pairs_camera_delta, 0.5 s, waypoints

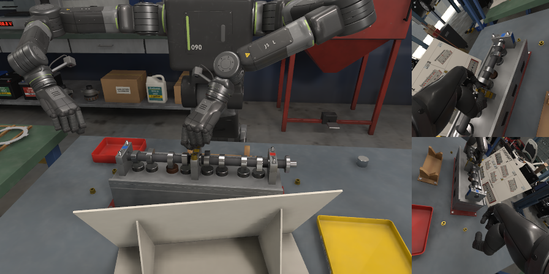R -369 -11 831, 2 86 50, 80 29 -53, 12, tips 18 28 106, 18 66 108, 7 44 74, -10 40 66, -22 39 60. L -20 29 789, 2 86 51, 71 -37 60, 2, tips 18 -34 106, 18 -58 108, 7 -45 62, -11 -43 56, -22 -42 51. Base. Camera 582, -2 -86 -50

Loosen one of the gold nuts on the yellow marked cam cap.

R: position x=-1 y=+0 z=+1 grip=+1 thumb thumb_x=+0 thumb_y=+0 thumb_z=+0 index index_x=+0 index_y=+0 index_z=+0 middle middle_x=+0 middle_y=+0 middle_z=+0 ring ring_x=+0 ring_y=+0 ring_z=+0 little little_x=+0 little_y=+0 little_z=-1 | L: position x=+1 y=-2 z=+2 rotation rx=-1.9 ry=-55.2 rz=-32.3 grip=-2 thumb thumb_x=+1 thumb_y=-9 thumb_z=-5 index index_x=+2 index_y=+11 index_z=-6 middle middle_x=+0 middle_y=+1 middle_z=+0 ring ring_x=+0 ring_y=+0 ring_z=+0 little little_x=+0 little_y=+0 little_z=+0 | base forward=+0 left=+0 turn_left=+0.0
